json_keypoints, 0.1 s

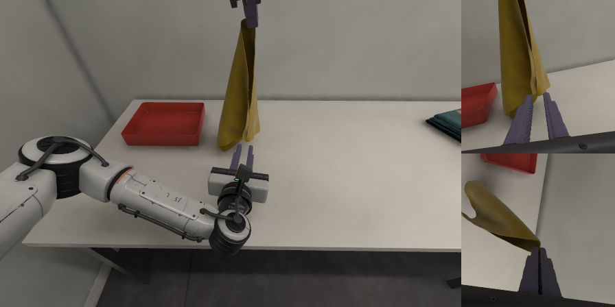R 646 -48 1230, 70 -20 -69, 70 0 71, 2. L 527 -40 941, 97 -17 -18, -17 -99 0, 21. Base. Head 0 45. Camera 151 0 1304, 71 0 -71, 0 -100 0
{"right": {"points": [562.5, -23.6, 1312.5, 638.4, -47.7, 1222.1, 653.8, -47.6, 1237.6]}, "left": {"points": [410.4, -20.5, 962.3, 523.4, -60.5, 941.0, 530.3, -20.5, 941.2]}, "base": [0.0, 0.0, 0.000], "head": [0.001, 0.786]}

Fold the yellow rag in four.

{"right": {"points": [562.5, -23.3, 1312.4, 639.2, -47.4, 1222.8, 653.3, -47.4, 1237.1]}, "left": {"points": [427.4, -12.3, 964.3, 540.6, -51.0, 943.0, 547.0, -13.9, 943.1]}, "base": [-0.1, 0.0, 0.000], "head": [0.000, 0.786]}
